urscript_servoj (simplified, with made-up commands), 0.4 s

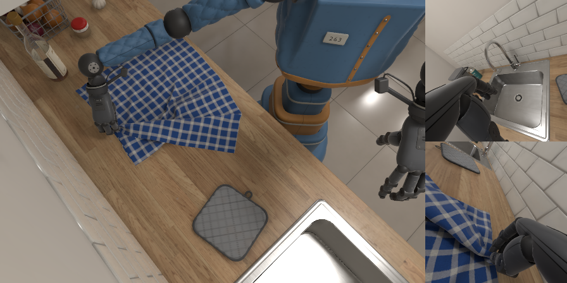R joints 6 58 35 51 75 -76 -63, 352 -741 36, 1 0 -100, 98 18 1, 0, tips 17 47 120, 24 58 125, 6 58 124, -13 53 121. L joints 101 5 -70 78 58 -98 65, 563 -27 365, 1 0 -100, -100 0 -1, 96, tips 17 13 122, 29 -105 124, 6 -107 125, -18 -107 121. Torso joints 450. Camera 784 -379 990, -38 -2 -92, -6 100 0
right: servoj([0.1034, 1.0077, 0.6032, 0.8982, 1.3040, -1.3260, -1.0995])
right: rq_move(255)
right: set_thumb([0.017, 0.047, 0.120])
right: set_index([0.024, 0.058, 0.125])
right: set_middle([0.006, 0.058, 0.124])
right: set_ring([-0.013, 0.053, 0.121])
left: servoj([1.7710, 0.0888, -1.2225, 1.3549, 1.0149, -1.7180, 1.1332])
left: rq_move(0)
left: set_thumb([0.017, 0.013, 0.122])
left: set_index([0.029, -0.105, 0.124])
left: set_middle([0.006, -0.107, 0.125])
left: set_ring([-0.018, -0.107, 0.121])
set_torso([0.450])

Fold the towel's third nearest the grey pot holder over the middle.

right: rq_move(218)
right: set_thumb([0.017, 0.030, 0.124])
right: set_index([0.025, 0.062, 0.125])
right: set_middle([0.006, 0.062, 0.125])
right: set_ring([-0.014, 0.063, 0.121])
left: set_index([0.029, -0.107, 0.124])
